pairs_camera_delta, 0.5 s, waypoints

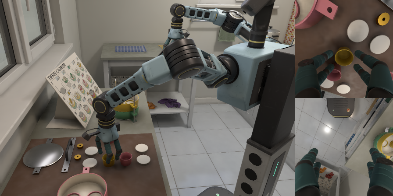R 150 -249 1276, -2 90 44, -79 25 -56, 112, tips 19 -66 131, 19 66 131, -19 66 131, -19 -66 131. L -147 213 880, -3 90 44, -58 -38 72, 46, tips 18 31 131, 19 -31 131, -19 -31 131, -19 32 131. Base. Camera 636, 2 -90 -44

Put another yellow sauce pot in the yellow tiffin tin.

R: position x=+0 y=+0 z=+0 | L: position x=-1 y=+12 z=+7 grip=-2 thumb thumb_x=+0 thumb_y=-2 thumb_z=+0 index index_x=+0 index_y=+2 index_z=+0 middle middle_x=+0 middle_y=+2 middle_z=+0 ring ring_x=+0 ring_y=-2 ring_z=+0 | base forward=+0 left=+0 turn_left=+0.0
